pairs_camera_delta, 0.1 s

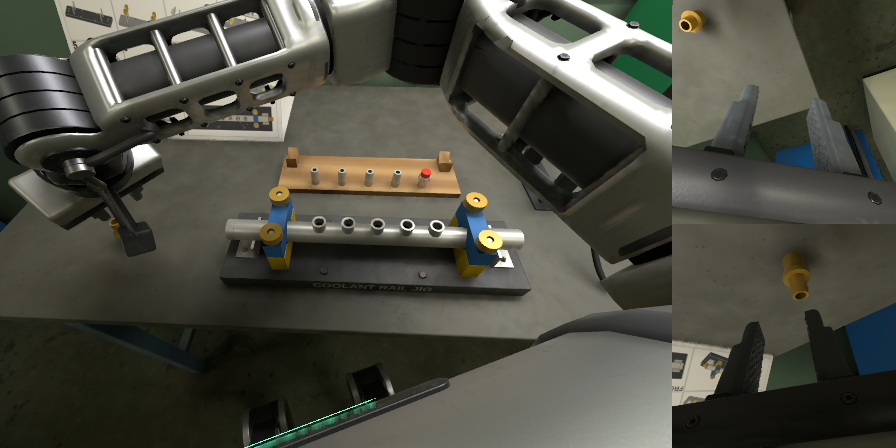R -293 -30 369, -48 21 85, -59 64 -49, 35. L -412 -8 215, -8 54 83, -62 63 -47, 41. Base. Head -17 54. Camera 385, 0 -59 -80

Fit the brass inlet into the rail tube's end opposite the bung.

R: position x=-24 y=+13 z=+11 rotation rx=+1.5 ry=-2.9 rz=-2.2 | L: position x=+0 y=+0 z=+0 | base forward=+0 left=+0 turn_left=+0.0 | head pan=-0.1 tilt=-0.1
